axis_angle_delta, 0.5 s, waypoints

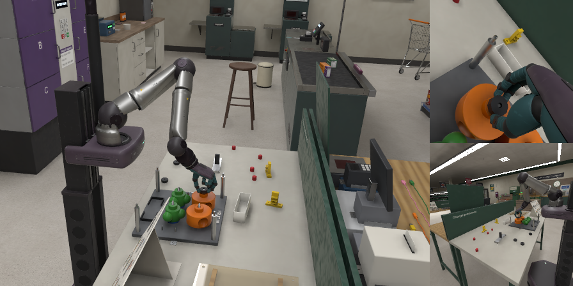R 445 -36 105, -1 0 -100, 95 31 -1, 24, tips 13 26 124, 24 66 125, 6 65 125, -10 42 56, -22 42 51. Base. Camera 648 -1485 964, -10 91 -40, 99 13 4

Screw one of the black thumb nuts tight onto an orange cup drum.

position: 0.0 0.2 0.1; rotation: -0.01 -0.01 -1.00 62.3; gripper: 0.9; thumb: 0.8 2.9 -1.0; index: -0.2 -1.3 -0.4; middle: 0.0 -1.1 -0.5; ring: 0.0 0.0 0.0; little: 0.1 -0.1 0.1
base: 0.0 0.0 0.0
